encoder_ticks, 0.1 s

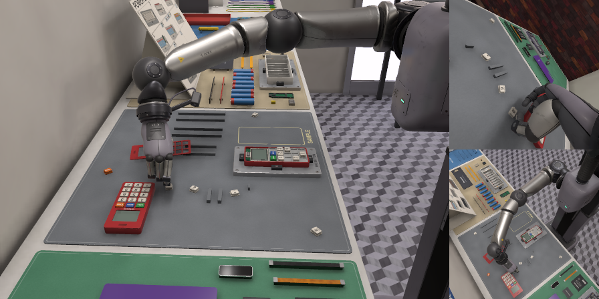R joints 91 1 71 39 142 67 104, 568 106 20, 0 0 -100, -20 98 0, 6, tips 14 26 90, 15 53 92, 6 36 62, -8 34 55. Torso joints 726. Base. Camera 417 764 473, 5 -86 -50, -100 -6 -1
3085,2055,2861,2488,3659,2807,3233,6,14,26,90,15,53,92,6,36,62,-8,34,55,726,0,0,2048

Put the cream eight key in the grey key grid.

3071,2071,2857,2515,3654,2777,3232,6,14,25,91,15,53,92,6,36,61,-8,34,55,726,0,0,2048
